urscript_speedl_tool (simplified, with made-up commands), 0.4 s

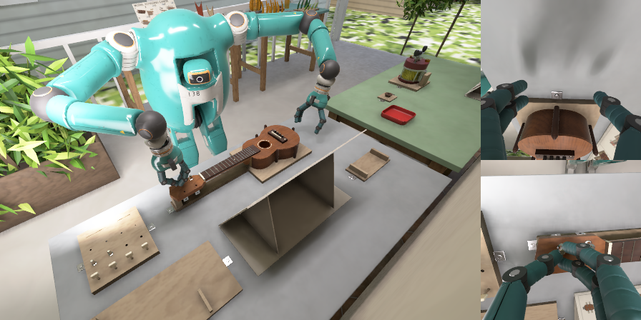R -218 554 501, 5 99 10, 79 -10 60, 0, tips 0 -6 145, 12 10 147, -12 3 144. L 276 589 851, -24 96 -16, 58 1 -81, 89, tips 0 54 145, 12 -53 147, -12 -53 147. Base. Camera 646, -2 68 73, 100 3 0

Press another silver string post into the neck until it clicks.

right: speedl(in_tool([0.000, -0.002, 0.014, 0.00, 0.00, 0.00]), a=5)
right: rq_move(255)
right: set_thumb([0.000, 0.009, -0.006])
right: set_index([0.000, -0.012, -0.008])
right: set_middle([0.000, -0.009, -0.003])
left: speedl(in_tool([0.000, 0.000, 0.000, 0.00, 0.00, 0.00]), a=5)
left: rq_move(74)
left: set_thumb([0.000, 0.000, 0.000])
left: set_index([0.000, 0.000, 0.000])
left: set_middle([0.000, 0.000, 0.000])
set_base([0.000, 0.000, 0.000])
